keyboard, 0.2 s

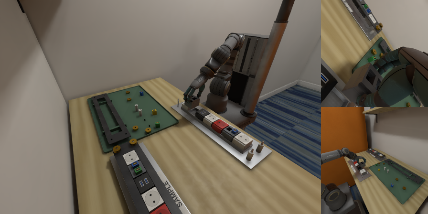R 137 348 586, -18 98 3, -82 -13 -56, 47, tips 12 10 104, 18 69 105, 3 70 105. Base. Camera 453, -2 55 83, 100 3 0

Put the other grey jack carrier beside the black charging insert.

> d8 f12 w7 e1 x15
